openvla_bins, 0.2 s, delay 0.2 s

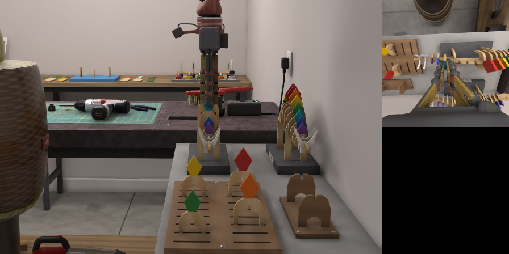R 46 -75 1443, 0 98 19, 2 -19 98, 5. Camera 382, 0 -98 -19

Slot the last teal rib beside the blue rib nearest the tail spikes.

128 128 127 128 128 128 0
